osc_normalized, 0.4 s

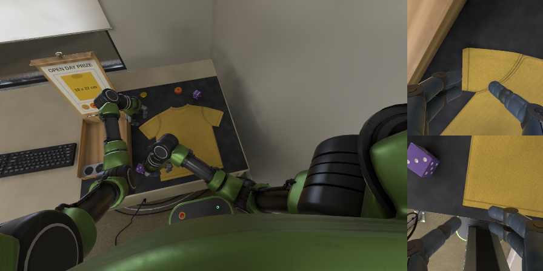R 331 137 112, 0 0 -100, 26 -97 0, 36, tips 0 -27 145, 12 26 147, -12 26 147. L 637 217 112, 0 0 -100, 51 -86 0, 35, tips 0 27 146, 12 -26 146, -12 -26 146. Base. Head -12 64. Camera 94 -12 899, 43 -9 -90, -21 -98 0

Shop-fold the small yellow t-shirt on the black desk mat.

[0.002, -0.003, -0.219, 0.000, 0.000, 0.000, 0.42, 0.000, 0.000, 0.000, 0.000, 0.000, 0.000, 0.000, 0.000, 0.000, -0.002, -0.002, -0.214, 0.000, 0.000, 0.000, 0.43, 0.000, 0.000, 0.000, 0.000, 0.000, 0.000, 0.000, 0.000, 0.000, 0.000, 0.000, 0.000, 0.000, 0.000]
